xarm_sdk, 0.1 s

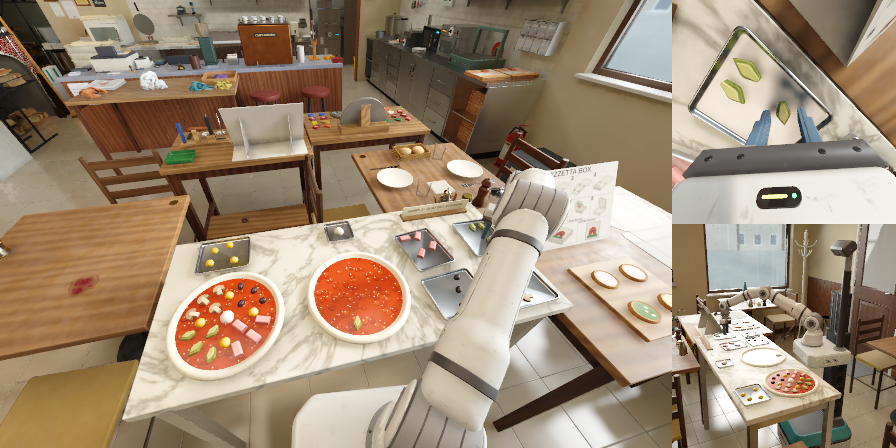R 598 -466 885, 0 -1 -100, -59 -81 1, 38. Base. Camera 7 143 1535, 74 -7 -67, -9 -100 0
arm.set_servo_cartesian([597.9, -466.5, 885.0, 179.6, 0.0, -36.2])
arm.set_gripper_position(292)
base.move(0.0, 0.0, 0.0)

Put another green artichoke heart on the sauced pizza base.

arm.set_servo_cartesian([598.0, -466.5, 877.7, 179.6, -0.1, -36.2])
base.move(0.1, 0.0, 0.0)
